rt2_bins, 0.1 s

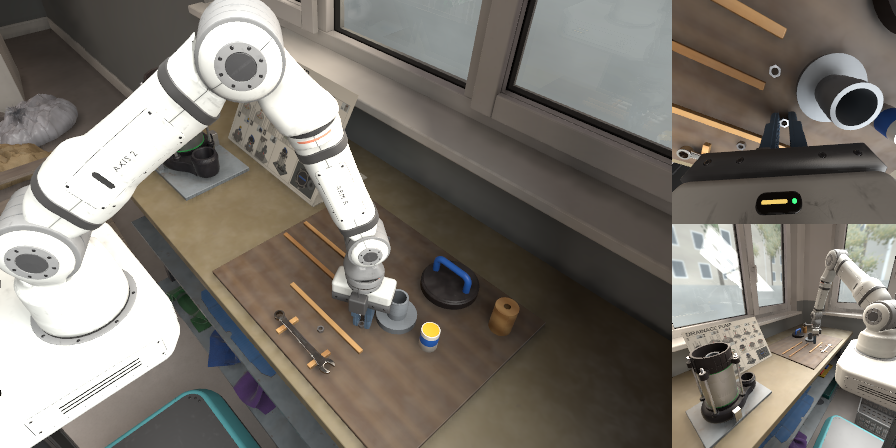R 457 -262 23, 0 0 -100, 48 -88 0, 12. Base. Camera 45 -650 809, 49 55 -68, 74 -67 -1

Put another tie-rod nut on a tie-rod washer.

0 129 136 138 128 128 130 235 128 128 128
